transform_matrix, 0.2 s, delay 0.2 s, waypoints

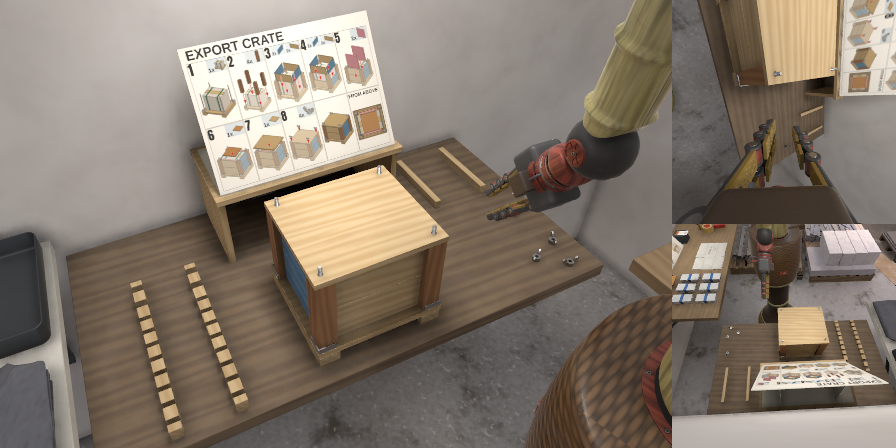R 449 -203 312, 56 -25 -79, 74 -27 61, 26. Base. Camera 86 478 917, 57 -48 -67, -67 -75 -3
matrix: 0.370 0.742 0.559 0.449 0.928 -0.274 -0.252 -0.203 -0.034 0.612 -0.790 0.312; gripper: 0.026
base: 0.000 0.000 0.000

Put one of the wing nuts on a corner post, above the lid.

matrix: 0.409 0.813 0.415 0.438 0.909 -0.322 -0.267 -0.260 -0.083 0.486 -0.870 0.272
base: -0.001 -0.001 0.000
